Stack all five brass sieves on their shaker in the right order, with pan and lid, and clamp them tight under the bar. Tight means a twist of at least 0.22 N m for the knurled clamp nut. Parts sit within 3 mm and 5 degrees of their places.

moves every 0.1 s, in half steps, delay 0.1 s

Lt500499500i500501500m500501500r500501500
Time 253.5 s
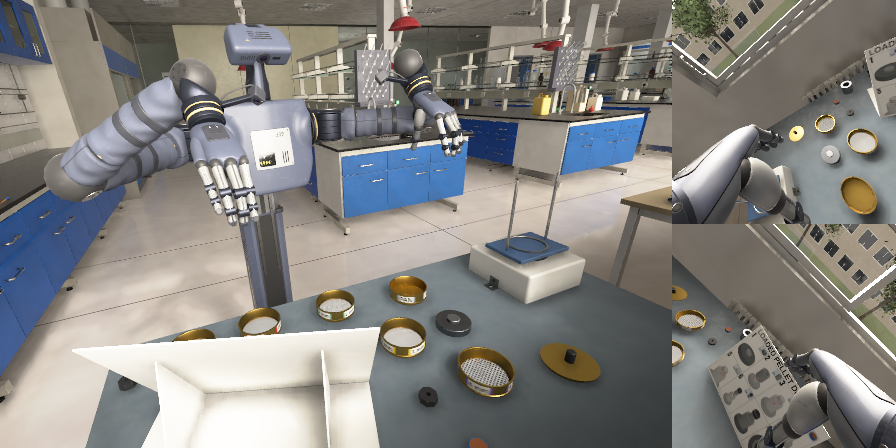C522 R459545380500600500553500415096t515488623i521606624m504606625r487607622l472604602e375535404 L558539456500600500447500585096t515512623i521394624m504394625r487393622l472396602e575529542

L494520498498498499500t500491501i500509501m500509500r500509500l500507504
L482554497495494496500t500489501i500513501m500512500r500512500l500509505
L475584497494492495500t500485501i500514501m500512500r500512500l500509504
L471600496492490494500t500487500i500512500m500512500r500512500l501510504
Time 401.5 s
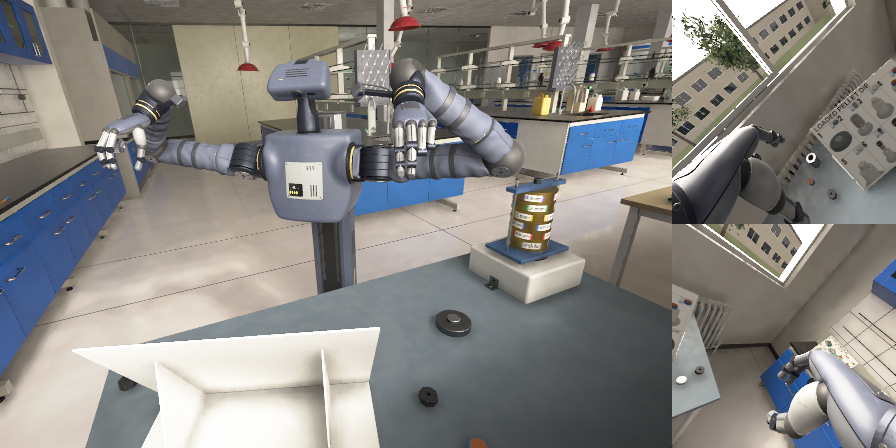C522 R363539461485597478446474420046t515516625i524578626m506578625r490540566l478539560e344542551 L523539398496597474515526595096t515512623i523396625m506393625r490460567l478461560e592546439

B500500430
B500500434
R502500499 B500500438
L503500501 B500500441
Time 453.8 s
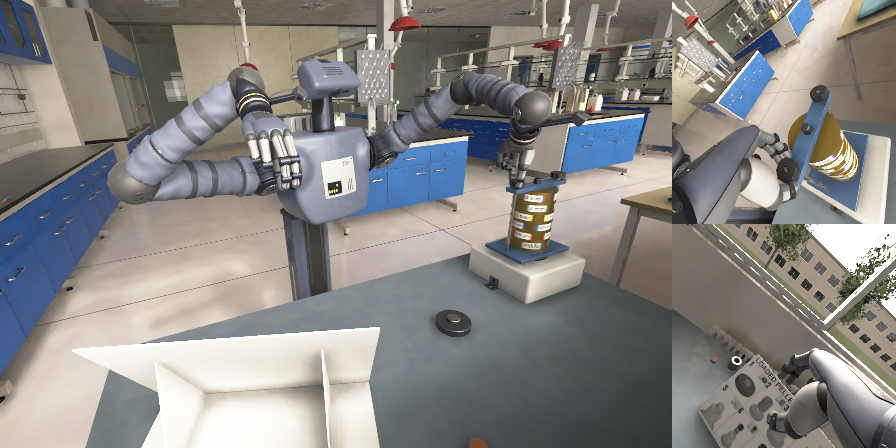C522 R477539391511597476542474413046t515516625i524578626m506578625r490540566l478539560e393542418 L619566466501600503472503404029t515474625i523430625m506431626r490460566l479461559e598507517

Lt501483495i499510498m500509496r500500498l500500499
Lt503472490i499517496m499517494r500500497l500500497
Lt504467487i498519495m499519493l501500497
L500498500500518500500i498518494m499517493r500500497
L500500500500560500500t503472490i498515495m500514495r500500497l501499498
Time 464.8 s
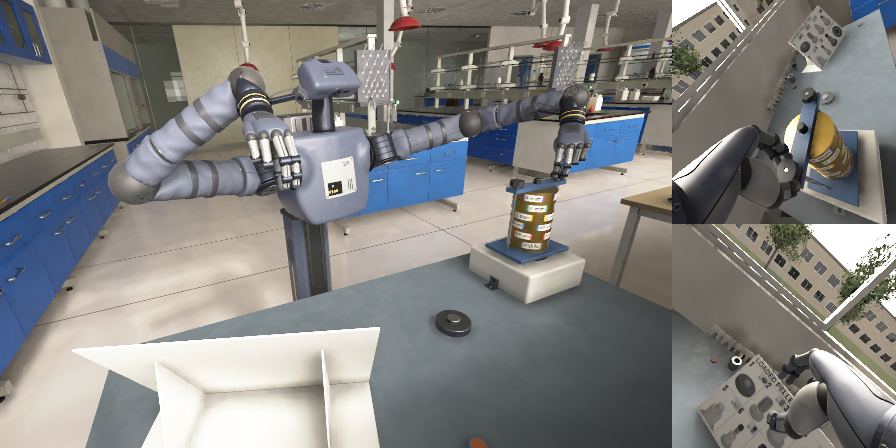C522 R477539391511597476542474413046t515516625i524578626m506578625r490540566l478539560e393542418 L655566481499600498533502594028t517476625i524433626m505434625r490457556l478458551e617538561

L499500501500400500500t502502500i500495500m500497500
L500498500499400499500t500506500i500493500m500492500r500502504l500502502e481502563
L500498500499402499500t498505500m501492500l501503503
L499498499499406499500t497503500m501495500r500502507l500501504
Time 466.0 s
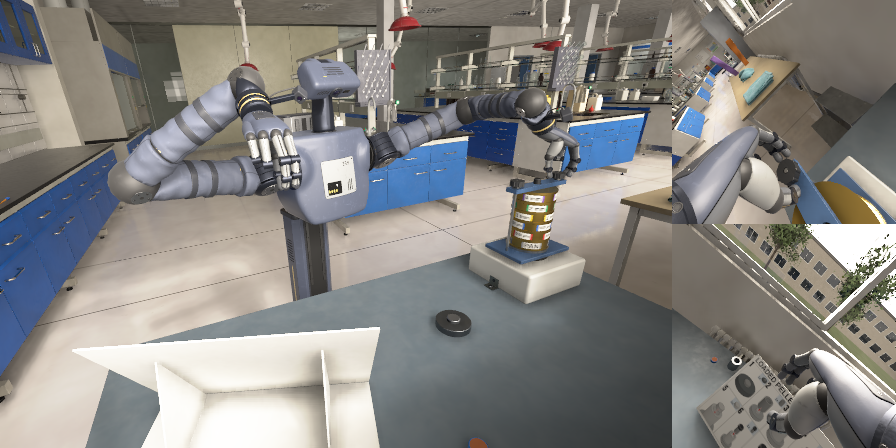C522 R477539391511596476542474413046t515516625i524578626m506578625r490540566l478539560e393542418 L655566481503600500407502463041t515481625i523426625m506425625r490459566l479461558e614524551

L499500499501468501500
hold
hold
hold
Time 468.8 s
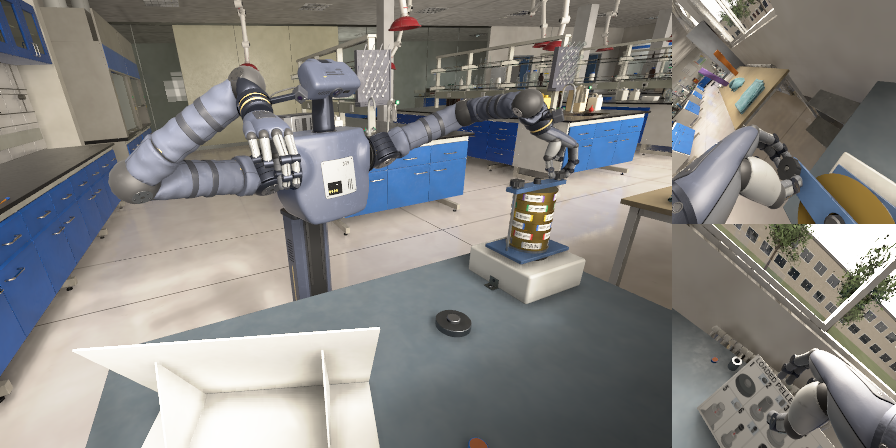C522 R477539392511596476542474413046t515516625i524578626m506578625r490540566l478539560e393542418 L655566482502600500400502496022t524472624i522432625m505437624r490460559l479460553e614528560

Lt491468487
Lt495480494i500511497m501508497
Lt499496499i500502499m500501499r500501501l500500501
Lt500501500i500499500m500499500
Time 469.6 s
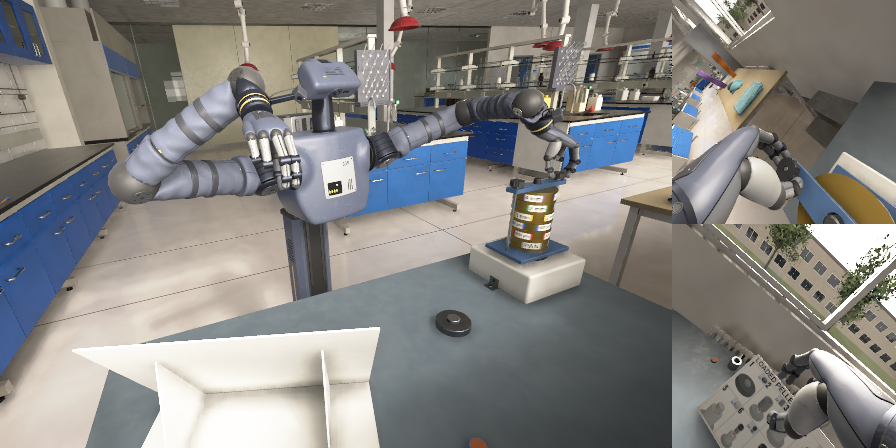C522 R477539391511596476542474413046t515516625i524578626m506578625r490540566l478539560e393542418 L655566481502600500400502497032t523476624i522427625m504431625r491460558l478459553e614528560

Lt494509500i501493500m502487499r499499504l501502503
L500500503t494505500i501498500m502493500r499499504l501502503
Lm501500500r500500504l501502503
L500490503m500502501r500500502l500500502
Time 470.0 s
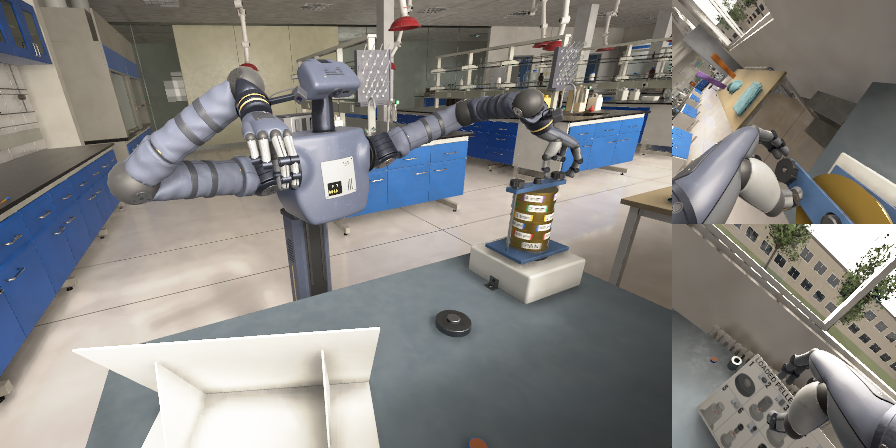C522 R477539391511597476542474413046t515516625i524578626m506578625r490540566l478539560e393542418 L655566481502600500400502497049t516485624i523421625m506420625r490459563l479462556e614528560

L500462500t499500500r500500502l500500502e493480496
R500500500 L497438503r500500502
L489432512
L480438525l500499501
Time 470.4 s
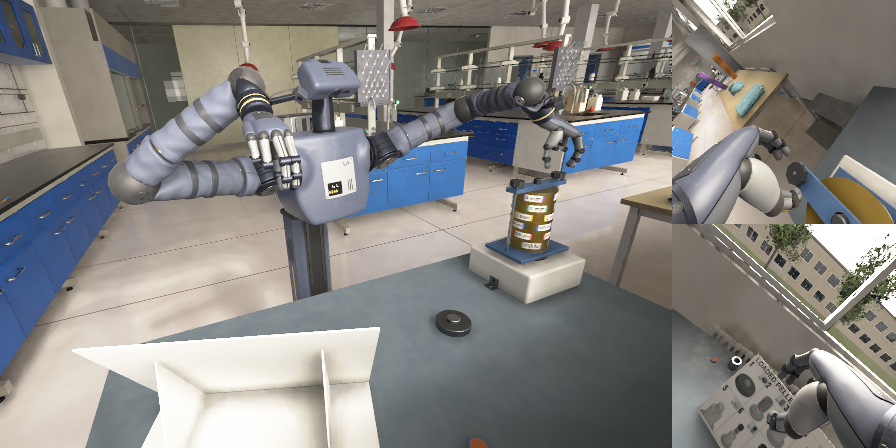C522 R477539391511597476542474413046t515516625i524578626m506578625r490540566l478539560e393542418 L654555482502600500400503497048t516485624i523422625m506421625r490460565l479462558e613524560

L467444543
L458450554
L459458552e490498542
R497500500 L470468540e491496532
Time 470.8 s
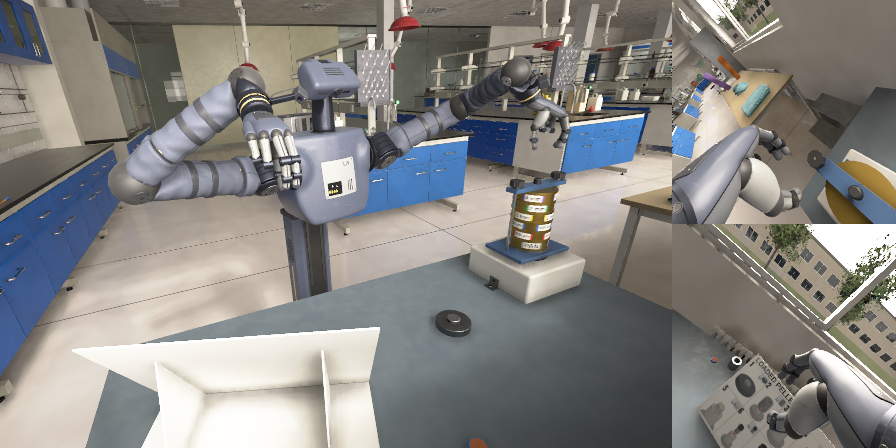C522 R477539391511597476542474413046t515516625i524578626m506578625r490540566l478539560e393542418 L646544492503600500400503497048t516485624i523422625m506421625r490460566l478461559e611523568

L484482521
L495496506
hold
hold
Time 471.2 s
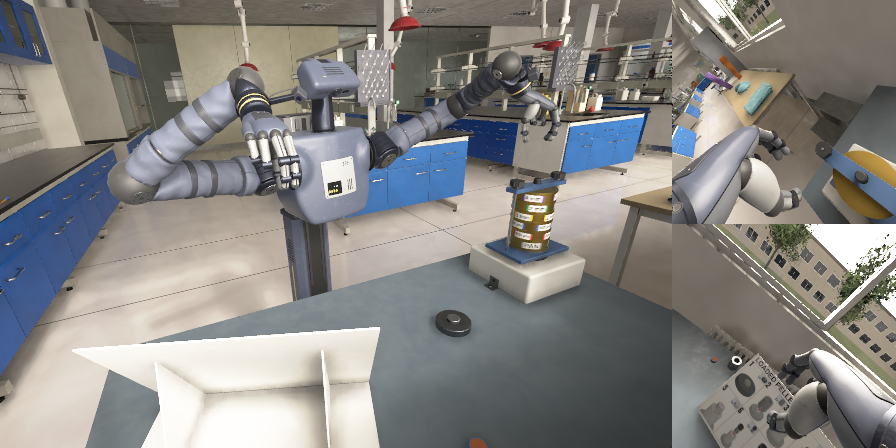C522 R477539391511597476542474413046t515516625i524578626m506578625r490540566l478539560e393542418 L644542495502600500400502497048t516485624i523422625m506421625r490460566l478461559e610523570

hold
hold
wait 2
L500498500
hold
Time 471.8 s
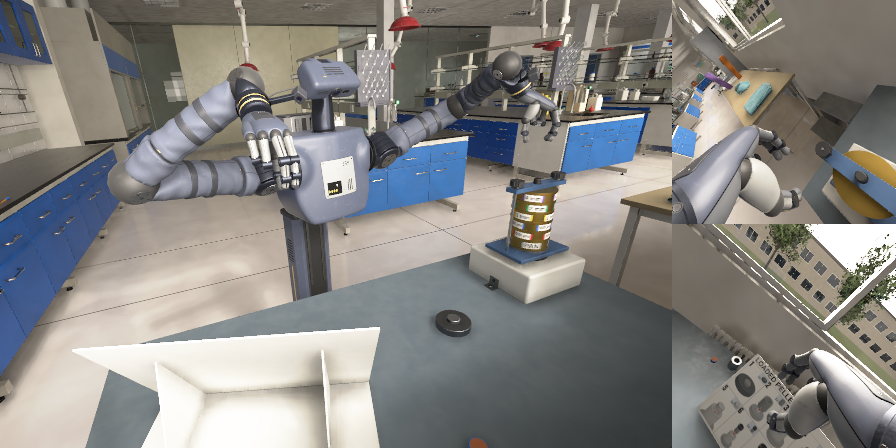C522 R477539391511597476542474413046t515516625i524578626m506578625r490540566l478539560e393542418 L644542495502600501400502497048t516485624i523422625m506421625r490460566l478461559e610523569

hold
hold
hold
hold
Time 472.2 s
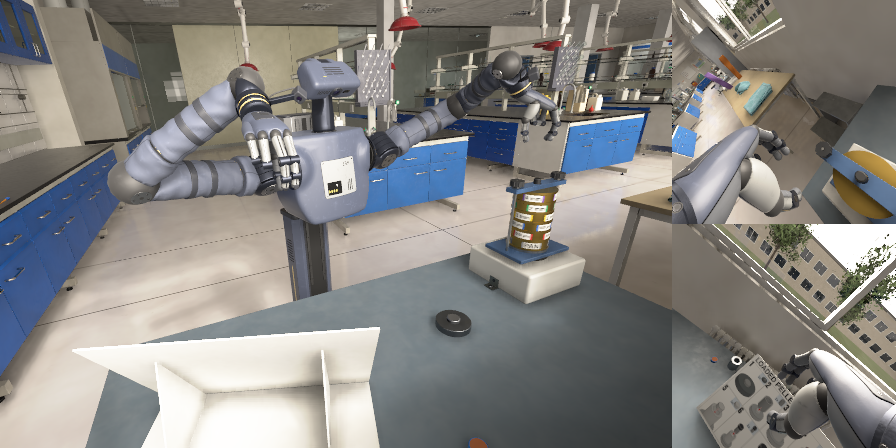C522 R477539391511597476542474413046t515516625i524578626m506578625r490540566l478539560e393542418 L644542495502600501400502497048t516485624i523422625m506421625r490460566l478461559e610523569

hold
hold
hold
hold
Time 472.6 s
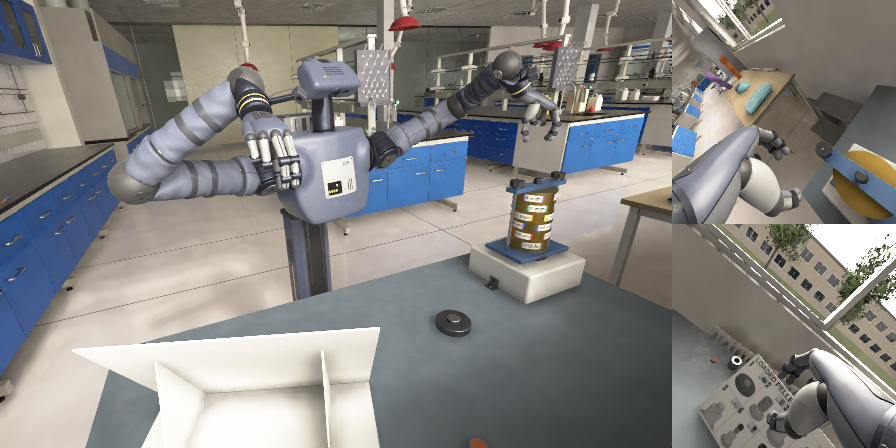C522 R477539391511597476542474413046t515516625i524578626m506578625r490540566l478539560e393542418 L644542495502600500400502497048t516485624i523422625m506421625r490460566l478461559e610523569

done
